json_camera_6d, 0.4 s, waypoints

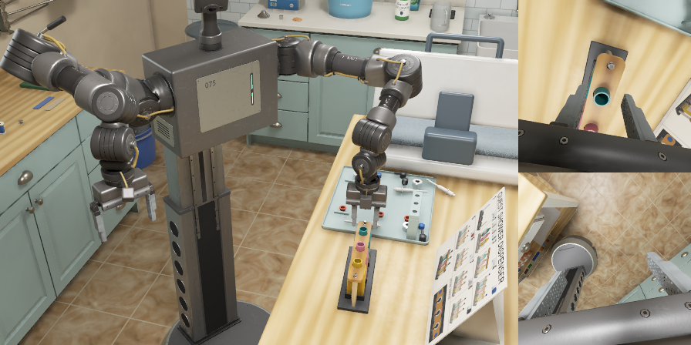R -293 116 1375, 3 85 53, -80 34 -49, 110. L 305 144 1788, 3 85 53, 98 8 -19, 48. Base. Camera 1230, -3 -85 -53
{"right": {"position": [-0.293, 0.116, 1.375], "rotation": [0.598, 0.414, -0.686, -0.801, 0.338, -0.494], "gripper": 0.110}, "left": {"position": [0.305, 0.144, 1.788], "rotation": [0.202, -0.525, 0.827, 0.979, 0.079, -0.189], "gripper": 0.048}, "base": [0.000, 0.000, 0.000]}

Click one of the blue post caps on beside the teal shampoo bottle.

{"right": {"position": [-0.292, 0.116, 1.375], "rotation": [0.598, 0.414, -0.686, -0.801, 0.337, -0.495], "gripper": 0.110}, "left": {"position": [0.351, 0.067, 1.935], "rotation": [0.113, -0.529, 0.841, 0.993, 0.037, -0.111], "gripper": 0.035}, "base": [0.000, 0.000, 0.000]}
